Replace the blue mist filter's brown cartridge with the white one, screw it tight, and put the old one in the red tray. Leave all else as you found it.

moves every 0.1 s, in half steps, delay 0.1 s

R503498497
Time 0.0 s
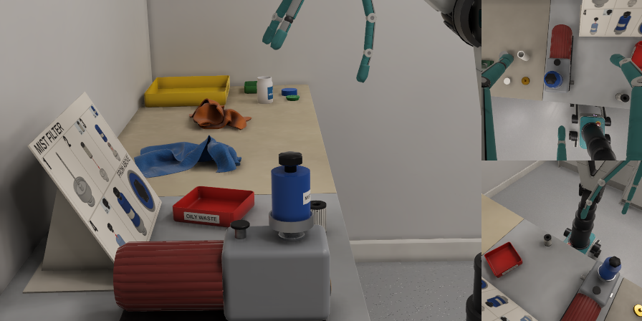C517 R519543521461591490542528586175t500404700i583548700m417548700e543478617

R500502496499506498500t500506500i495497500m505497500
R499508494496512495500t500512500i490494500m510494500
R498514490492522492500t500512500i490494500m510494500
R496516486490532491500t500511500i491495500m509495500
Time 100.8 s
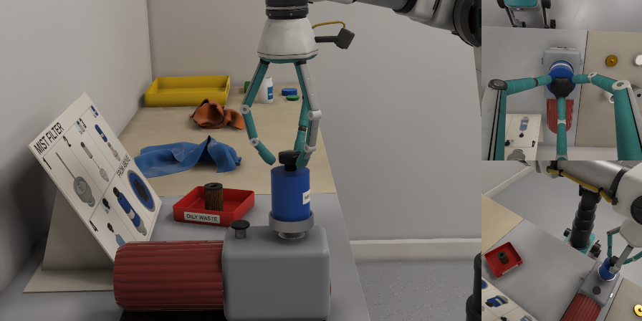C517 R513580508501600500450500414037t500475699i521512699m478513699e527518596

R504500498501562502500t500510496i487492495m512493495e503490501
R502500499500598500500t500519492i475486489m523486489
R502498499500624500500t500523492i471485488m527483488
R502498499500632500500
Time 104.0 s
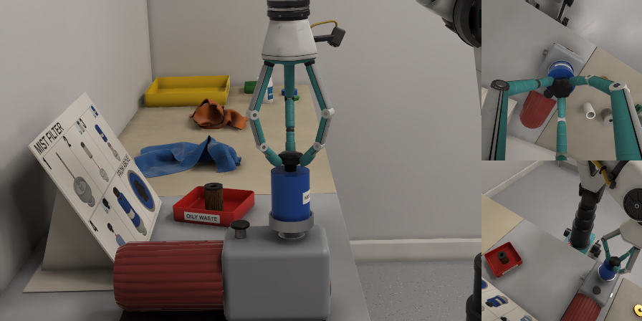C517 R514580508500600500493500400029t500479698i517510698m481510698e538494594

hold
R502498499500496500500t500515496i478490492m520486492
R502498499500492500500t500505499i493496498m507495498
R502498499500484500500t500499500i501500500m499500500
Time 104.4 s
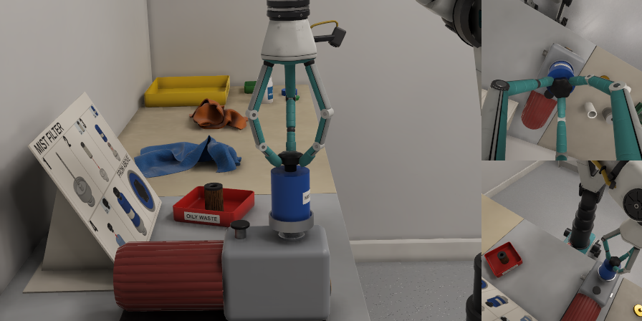C517 R514580508500600500492500400029t500478698i517510698m481510698e538494594

R500498500500472500500t500499500i501500500m499501500
R500498500500438500500t500499500i501501500m499501500
R502498499501404502500t500498500i502501500m499501500
R502498499501378502500
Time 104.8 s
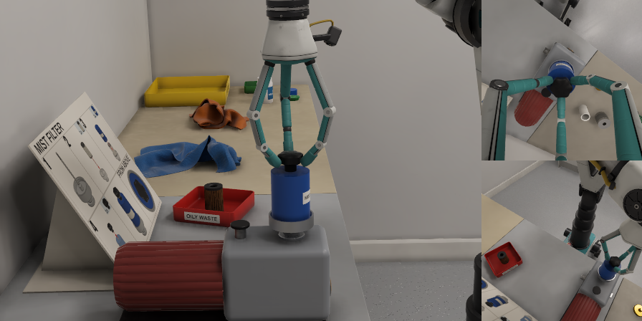C517 R514580509501600500510500401034t500476699i519513699m479511699e537495594

R502498499501370502500m499501500
R502498499500368500500i502501500m498501500
R503500501500368500500m498501500
R504498500500368500500t500499500i502501500
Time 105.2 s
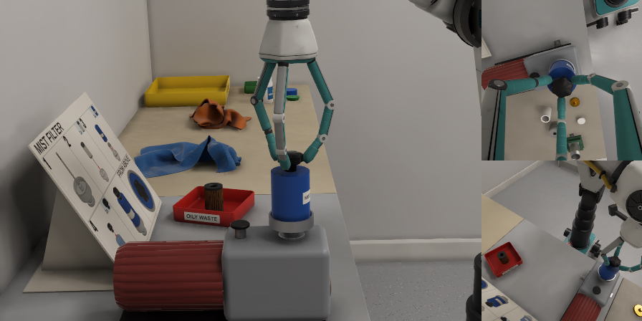C517 R513580508500600500576500435038t500474698i521513699m478512699e534499595

R504498500501368502500t500498500m499501500
R504498498501368502500t500498501i502500501
R502498499500368500500
R502498499500368500500
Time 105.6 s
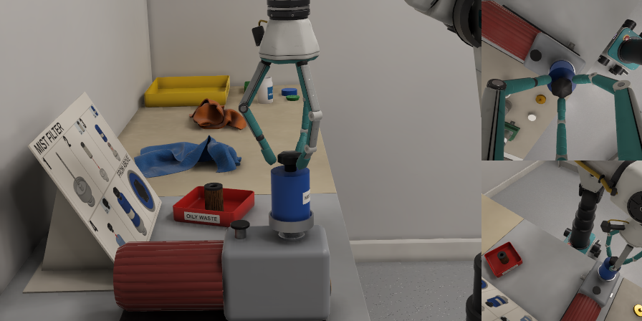C517 R514580509500600500600500510042t500473699i524514699m476513699e532504596

R502498499500368500500
R502500499501368502500
R502498499501368502500e495514498
R502498499500368500500
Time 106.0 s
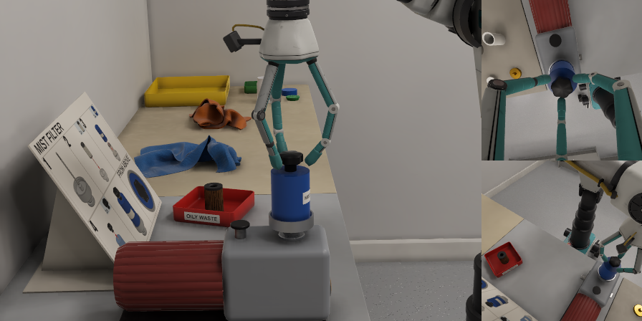C517 R514580509500600500562500579043t500472699i525514700m476513699e530508596

R502498499500368500500
R502500499500368500500
R502498499500368500500
R504498500500368500500
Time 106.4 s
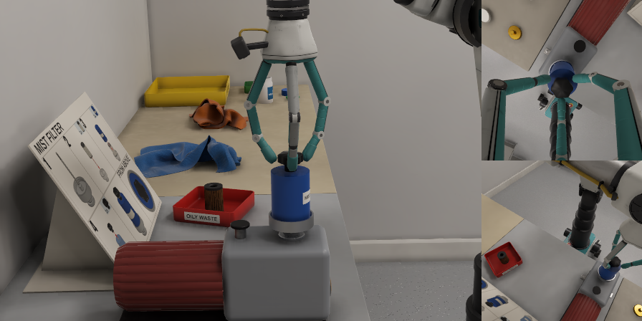C517 R513580508500600500486500599043t500472699i525514700m476513699e529511596

R504498498500368500500
R503498501500368500500
R502498499500368500500
R502498499500368500500
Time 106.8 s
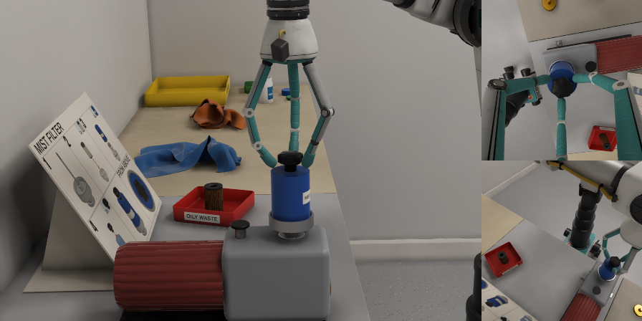C517 R514580509500600500419500558043t500472699i525514700m476513699e528514596

R502498499500368500500
R504500498500368500500
R502500499500376500500
R502498499500414500500
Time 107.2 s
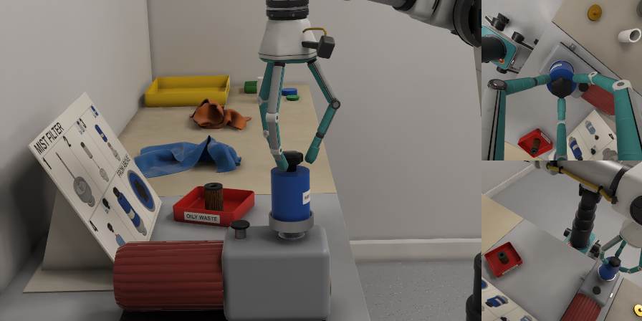C517 R514580509500600500402500481043t500472699i525514700m476513699e527516596

R502498499500456500500
hold
hold
hold
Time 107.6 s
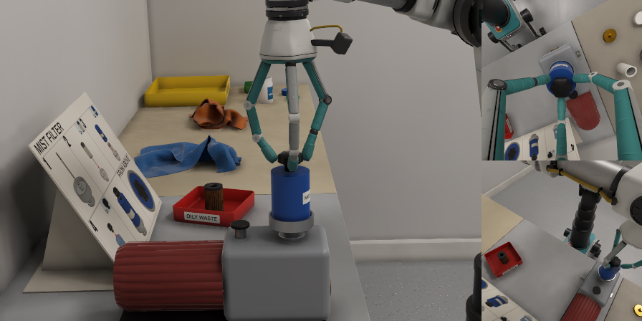C517 R514580508501600500416501446043t500472699i525514700m476513699e527518596

R503498501501504502500t500503500i497499500m502499501
R503498501501508502500t500508500i492496500m507497501
R502498499500514500500t500503500i498499499m501500500
R502498499500528500500t500507498i490495497m509495497
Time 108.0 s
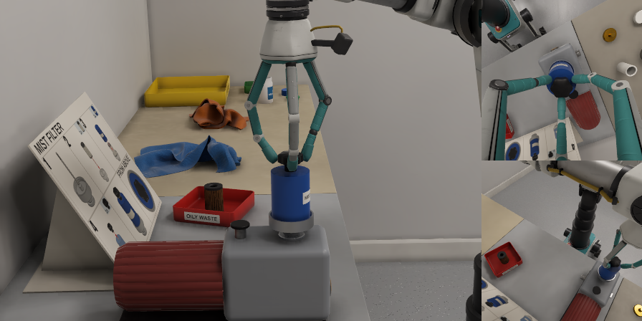C517 R514580509500600500415500447036t500476699i521512700m478512700e527517596

R502498499500562500500t500514495i482489493m517490493
R502498499500598500500t500521493i474485490m525485490e503486503
R502498499500622500500i474486490
R502498499500630500500
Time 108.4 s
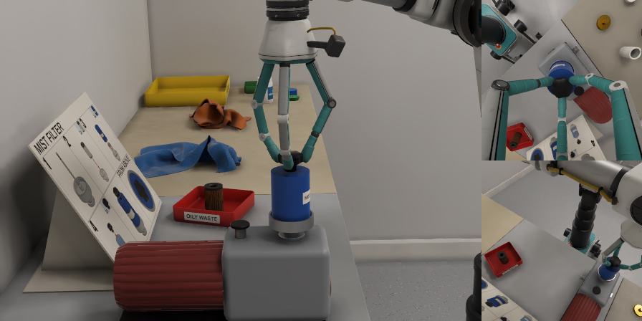C517 R514580509500600500403500478029t500479698i519510699m482511698e527516596

R504498498500632500500
R502498499500632500500m523485491
R502498499500632500500
R502498499500632500500
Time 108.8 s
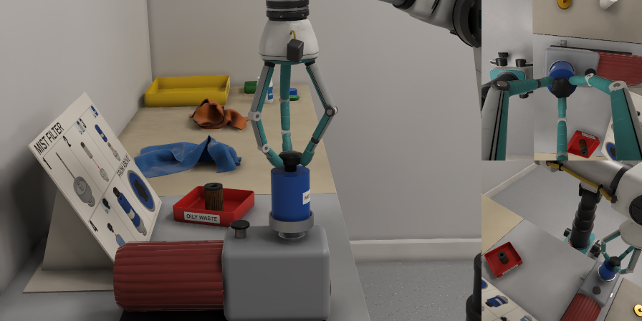C517 R514580509500600500416500554029t500479698i518510699m482511698e528514596

R502498499500632500500t500516495i479489492m519487493
R502498499500632500500t500515495m518487493
R502498499500632500500
R502498499500632500500
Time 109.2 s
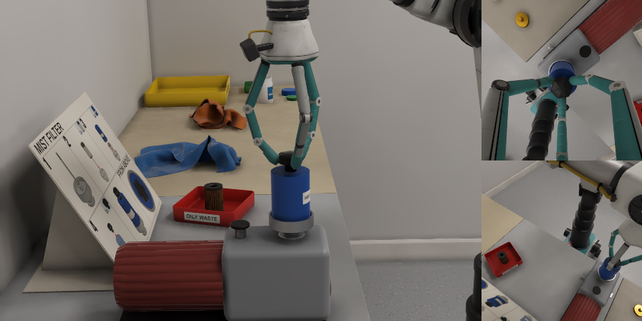C517 R514580509500600500481500598029t500479698i518510699m482511698e529511597

R502498499500632500500e509476496
R502498499500632500500
R504496498500632500500
R502498499500632500500t500516495i478488491m520486492
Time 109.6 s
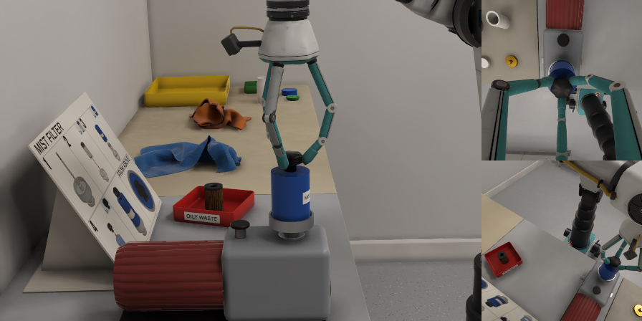C517 R514580509500600500557500582029t500479698i518511699m482511698e530507597

R501498497500632500500t500515496i479489493m518487493
R502498499500634500500i479489492
R502496499500634500500t500516495i478488491m520486492
R502498499500632500500t500515496i479489492m518487493
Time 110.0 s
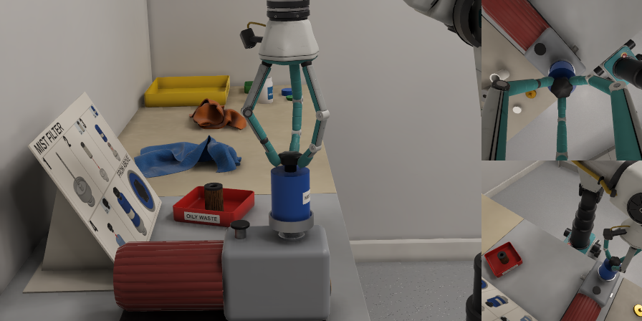C517 R514580509500600500599500515029t500479698i518511699m482511698e532504596

R502498499500632500500t500517495i476487491m521485492
R502498499500632500500t500518494i475486490m523485491
R502498499500632500500t500520494i473485489m524484490
R502498499500632500500t500521493i472484488m526483489
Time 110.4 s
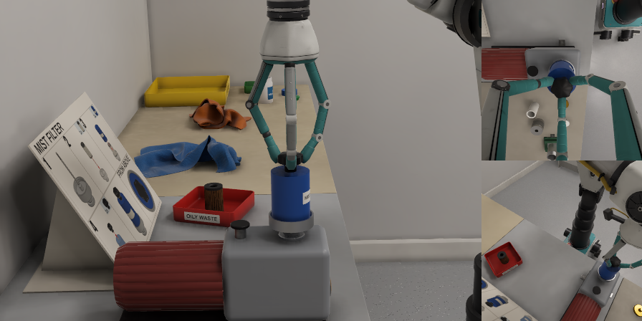C517 R514581509500600500579500439029t500479698i518510699m482511698e534500596

R502498499500632500500
R502498499500626500500t500522493i470484487m527482488
R502496499500588500500
R502496499e508490494
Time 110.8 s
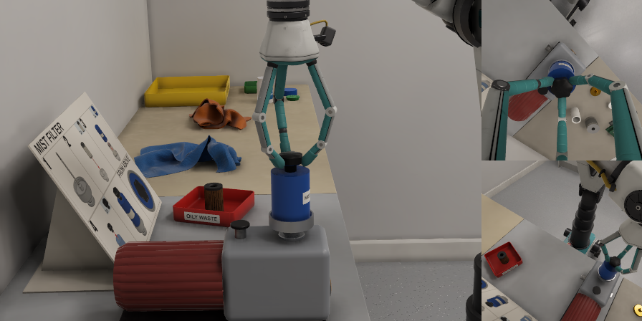C517 R514581509500600500512500401029t500479698i518510699m482511698e536496595

Re504496494
R502498499500502500500
hold
Rt500517495i477488491m520486492
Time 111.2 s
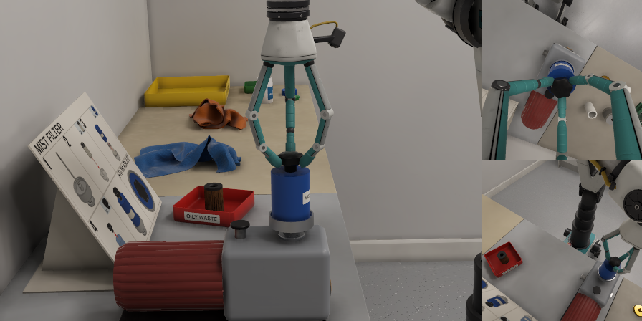C517 R514581509500600500492500400029t500479698i518510699m482511698e538494594

R502496499500498500500t500506499i492496498m507495498
R502496499500494500500t500499500i501500500m499500500
R502498499500486500500t500499500i501501500m499501500
R502498499500472500500t500499500i501501500m499501500
R502498499500436500500t500498500i501501500m499501500
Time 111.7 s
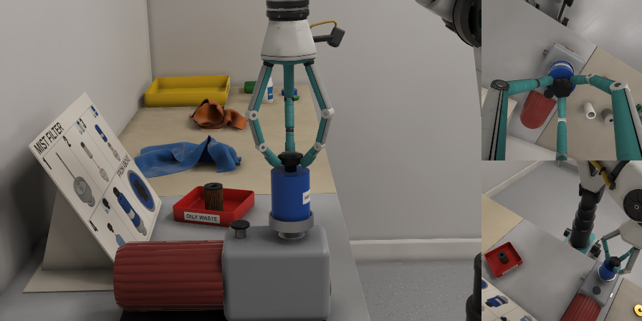C517 R514580509500600500496500400033t500477699i520511699m480512699e538495594

R502498499500402500500t500497500i502501500m498502500
R502500499500378500500m498501500
R504498498500370500500i503501500m498501500
R504498500501366502500t500499500m498501500
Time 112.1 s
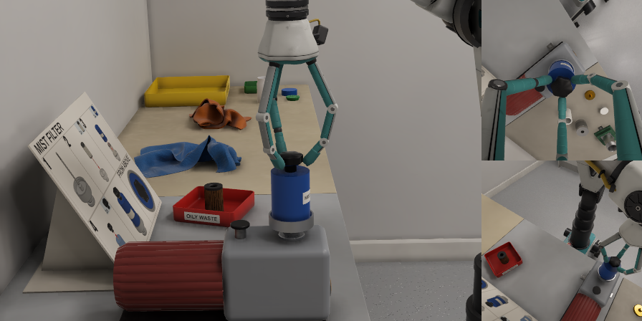C517 R513580509500600500544500410038t500474699i522513699m478513699e535498595

R504498500501366502500i502501500
R503500501501366502500t500499500m498500500
R502498499500368500500
R502498499500368500500
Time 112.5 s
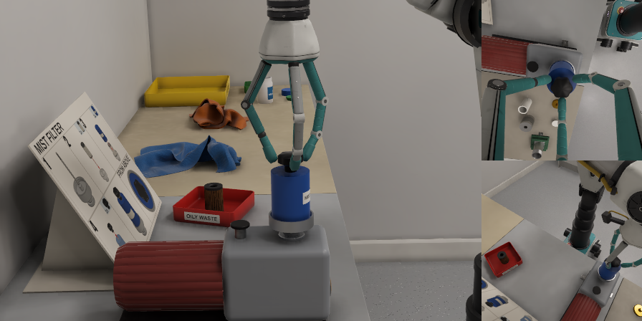C517 R514580509500600500596500471042t500473699i524514699m476514699e533502596

R502498499500368500500
R502500499500366500500
R502498499500366500500
R504498498500366500500e494516501
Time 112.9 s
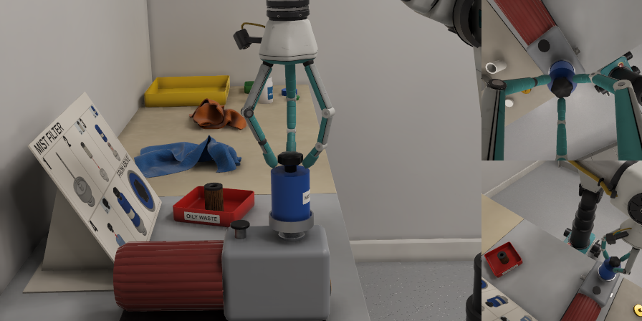C517 R514580509500600500587500549043t500472699i524514699m476514699e531507596

R503498501501368502500
R504498498501368502500
R502498499500368500500
R502498499500366500500
